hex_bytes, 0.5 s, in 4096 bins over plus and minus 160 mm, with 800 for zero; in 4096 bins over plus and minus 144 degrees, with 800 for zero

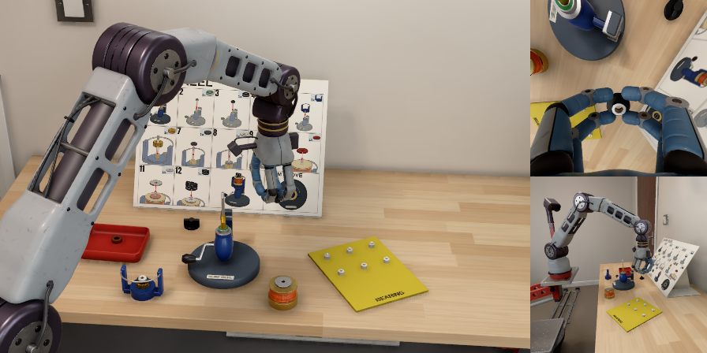R 24 840 1384, 0 100 1, -35 -1 93, 9, tips 18 -14 130, 18 12 133, -18 12 130, -18 -12 132. Camera 952, 1 50 87, 100 -1 0

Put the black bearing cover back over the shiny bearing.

C1B65D4A17FF80461AFFF800800800800800800800800800800800800
